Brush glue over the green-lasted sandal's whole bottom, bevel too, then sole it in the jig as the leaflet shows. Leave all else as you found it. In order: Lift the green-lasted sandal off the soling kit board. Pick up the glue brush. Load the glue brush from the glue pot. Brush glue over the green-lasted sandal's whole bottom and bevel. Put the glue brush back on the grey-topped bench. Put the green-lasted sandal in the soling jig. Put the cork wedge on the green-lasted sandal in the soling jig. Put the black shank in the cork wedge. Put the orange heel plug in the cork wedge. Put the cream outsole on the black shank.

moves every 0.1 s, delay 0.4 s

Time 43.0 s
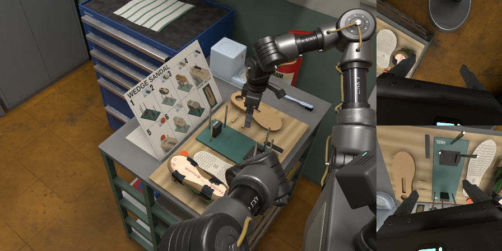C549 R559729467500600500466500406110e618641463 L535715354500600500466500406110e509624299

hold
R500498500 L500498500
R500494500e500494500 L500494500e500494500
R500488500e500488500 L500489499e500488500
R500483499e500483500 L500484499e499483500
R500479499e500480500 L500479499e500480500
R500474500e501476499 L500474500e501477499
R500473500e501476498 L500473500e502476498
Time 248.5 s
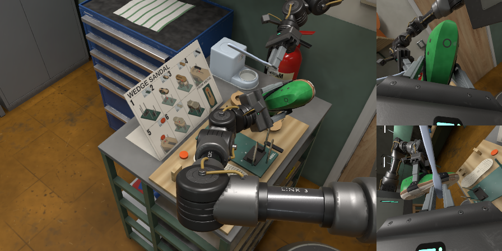C549 R568678468459539418457571555017e663634529 L573677434586501552536570439072e510648335

hold
hold
hold
R495506499495495504500
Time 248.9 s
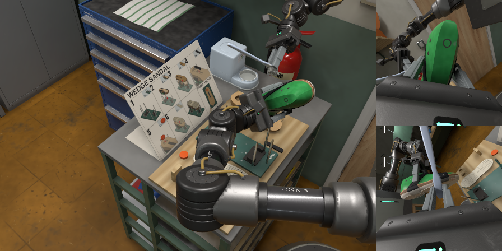C549 R568678468459539418457571555017e663634529 L573677434586501552536570439072e510648335

R488513497489490508500
R481520495482485512500
R477523494478483516500
R477524493475484518500
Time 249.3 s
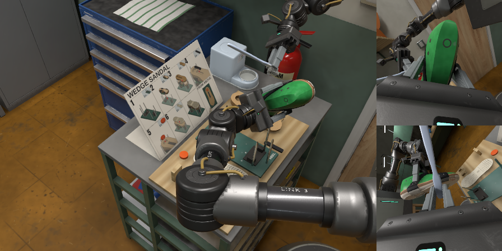C549 R568678468459538417456571554017e661636529 L573677434586501552536570439072e510648335

R480522491473487519500
R486519491476492516500
R491515491481496512500
R495507492489498506500
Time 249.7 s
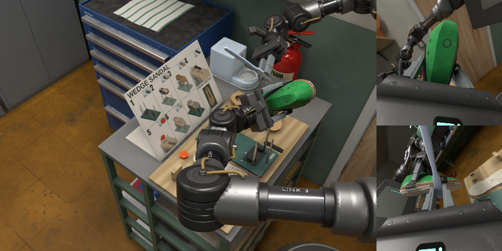C549 R560686467475508403433571523017e643658524 L572677434585501552536570439072e510648335

R498500491
R499492490505497499500
R501485488513495497500
R504480488517496494500
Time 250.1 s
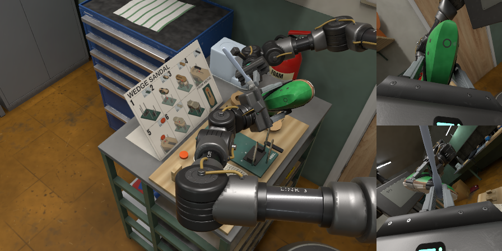C549 R554694463488474404419558494017e633682511 L573677434586501552536570439072e510648335

R508479488518499493500
R511478489517503493500
R514480489515506494500
R516482489511506496500
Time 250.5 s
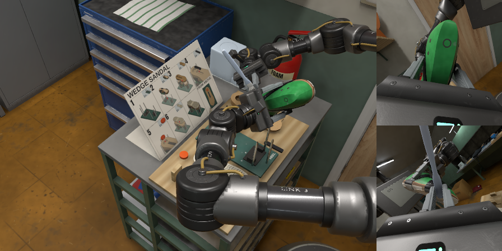C549 R554690459492484402421561496017e631669515 L573677434586501552536570439072e510648335

R517484488508503497500
R514488489505501498500
R509492492
R501498498500499501500
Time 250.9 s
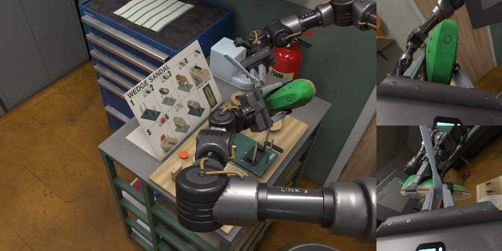C549 R558681454487507401427567515017e639649523 L573677434586501552536570439072e510648335

R493504504497498502500
R486510508494496503500
R482514509492494505500
R480517508489492507500
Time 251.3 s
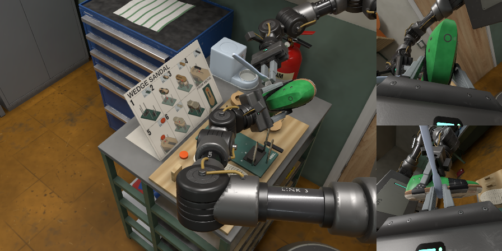C549 R563677451485514402429567520017e642644525 L573677434586501552536570439072e510648335

R481519507485490508500
R483520505481491509500
R484521503479494510500
R488519502479497509500
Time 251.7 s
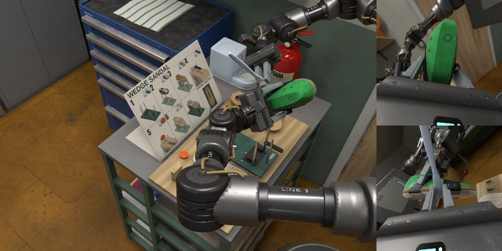C549 R557681454492504400424565509017e632655520 L573677434585501552536570439072e510648335

R493513500483499506500
R499502498496499502500
R504491497509499498500
R510482496517500495500
